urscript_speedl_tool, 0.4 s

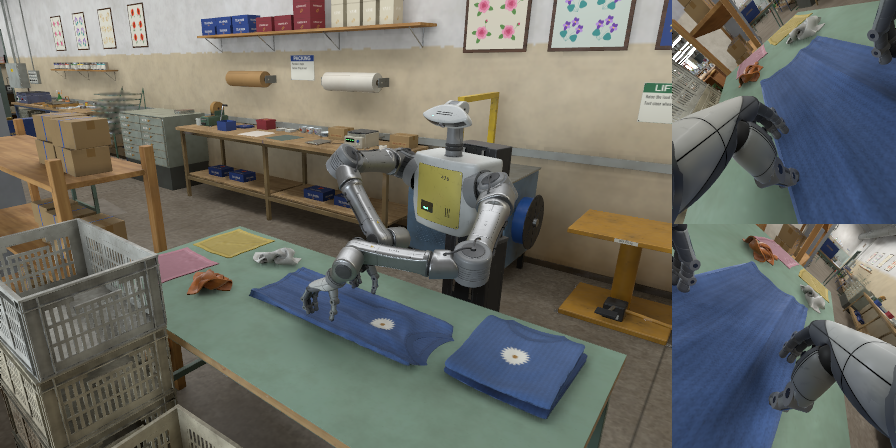R 89 754 1477, -2 100 2, -76 -2 65, 58, tips 13 14 134, 25 88 135, 7 88 135, -11 89 131. L -48 757 1317, -2 100 1, 76 2 -65, 59, tips 12 -13 134, 25 -89 135, 6 -88 135, -11 -89 131. Base. Camera 1600, 0 33 94, 100 1 0

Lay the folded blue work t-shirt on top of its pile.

speedl(in_tool([0.000, 0.000, 0.023, -0.01, -0.01, -0.02]), a=5) # right
rq_move(110) # right
set_thumb([0.000, 0.000, 0.000]) # right
set_index([0.000, 0.000, 0.000]) # right
set_middle([0.000, 0.000, 0.000]) # right
set_ring([0.000, 0.000, 0.000]) # right
speedl(in_tool([0.002, 0.001, 0.018, 0.00, 0.00, 0.00]), a=5) # left
rq_move(108) # left
set_thumb([0.000, 0.000, 0.000]) # left
set_index([0.000, 0.000, 0.000]) # left
set_middle([0.000, 0.000, 0.000]) # left
set_ring([0.000, 0.000, 0.000]) # left
set_base([0.000, 0.000, 0.000])
